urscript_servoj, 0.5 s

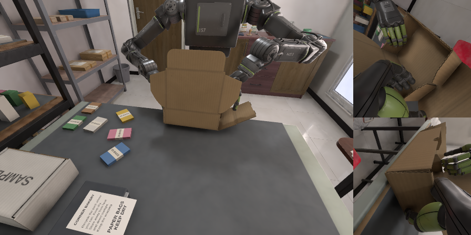R joints 28 49 -48 107 59 -31 -69, 512 -147 41, 76 4 -65, -4 100 1, 4, tips 19 49 121, 21 67 125, 4 67 125, -13 68 121, -28 67 109. L joints 63 37 -66 96 78 -63 -50, 518 93 101, 34 8 -94, 5 99 11, 51, tips 15 -13 124, 20 -80 125, 4 -77 125, -12 -81 122, -27 -87 108. Torso joints 380. Base. Camera 1048 18 437, -78 -17 -61, -21 98 -1
servoj([0.4958, 0.8546, -0.8436, 1.8687, 1.0298, -0.5405, -1.2109]) # right
rq_move(246) # right
set_thumb([0.019, 0.049, 0.121]) # right
set_index([0.021, 0.067, 0.125]) # right
set_middle([0.004, 0.067, 0.125]) # right
set_ring([-0.013, 0.068, 0.121]) # right
set_little([-0.028, 0.067, 0.109]) # right
servoj([1.0951, 0.6542, -1.1510, 1.6684, 1.3609, -1.1064, -0.8745]) # left
rq_move(120) # left
set_thumb([0.015, -0.013, 0.124]) # left
set_index([0.020, -0.080, 0.125]) # left
set_middle([0.004, -0.077, 0.125]) # left
set_ring([-0.012, -0.081, 0.122]) # left
set_little([-0.027, -0.087, 0.108]) # left
set_torso([0.380])
set_base([0.000, 0.000, 0.0000])

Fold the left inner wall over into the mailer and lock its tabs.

servoj([0.4700, 0.8387, -0.8425, 1.8510, 0.9758, -0.5089, -1.2099]) # right
rq_move(255) # right
set_thumb([0.020, 0.071, 0.109]) # right
set_index([0.020, 0.053, 0.120]) # right
set_middle([0.004, 0.060, 0.122]) # right
set_ring([-0.012, 0.064, 0.121]) # right
set_little([-0.027, 0.066, 0.109]) # right
servoj([1.0568, 0.7614, -1.0046, 1.5865, 1.7563, -1.2226, -0.9839]) # left
rq_move(107) # left
set_thumb([0.015, -0.011, 0.124]) # left
set_index([0.020, -0.082, 0.125]) # left
set_middle([0.004, -0.083, 0.125]) # left
set_ring([-0.012, -0.083, 0.122]) # left
set_little([-0.027, -0.086, 0.109]) # left
set_base([0.000, 0.000, 0.0002])
